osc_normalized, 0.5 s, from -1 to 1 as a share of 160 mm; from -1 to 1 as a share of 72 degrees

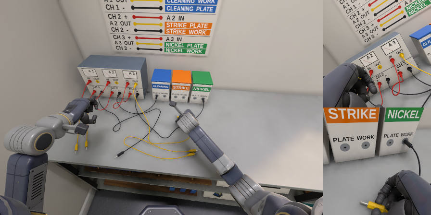R 587 -104 -4, 35 35 -87, 71 -70 1, 0, tips 18 35 106, 19 56 107, 7 44 69, -10 40 62, -21 40 56. L 471 271 179, 48 -15 -87, -88 0 -48, 10, tips 17 -29 106, 18 -65 108, 7 -44 74, -10 -40 66, -21 -39 60. Base. Head 0 46. Camera 113 1 581, 70 0 -72, 0 -100 0

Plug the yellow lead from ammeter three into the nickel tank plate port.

[0.010, 0.009, 0.074, 0.000, 0.000, 0.000, 1.00, 0.000, 0.000, 0.000, 0.000, 0.000, 0.000, 0.000, 0.004, -0.027, 0.001, 0.005, -0.022, -0.004, 0.006, -0.014, 0.000, 0.000, 0.000, 0.000, 0.000, 0.000, 0.78, 0.000, 0.000, 0.000, 0.000, 0.000, 0.000, 0.000, 0.000, 0.000, 0.000, 0.000, 0.000, 0.000, 0.000, 0.000, 0.000, 0.000, 0.000, 0.000, 0.000]
